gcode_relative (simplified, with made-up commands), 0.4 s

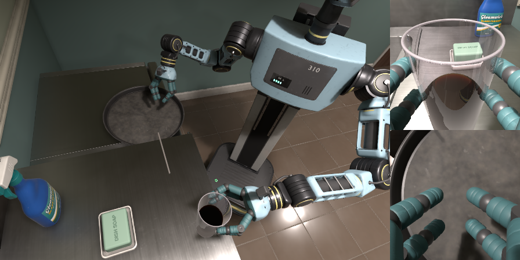R 266 -453 97, 55 11 -83, 16 -99 -3, 21, tips 19 -19 131, 19 19 131, -19 19 131, -19 -19 131. L 633 -56 201, 63 -75 -21, -76 -64 0, 71, tips 19 42 131, 19 -45 131, -19 -41 131, -19 38 131. Camera 850 -74 785, -58 -21 -79, -45 89 10

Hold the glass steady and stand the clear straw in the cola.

T1 G91 G1 X20.3 Y0.0 Z4.6 A1.6 B4.9 C4.7 S22.0
T2 G91 G1 X-45.0 Y-25.7 Z0.7 A0.1 B0.1 C-4.8 S56.2
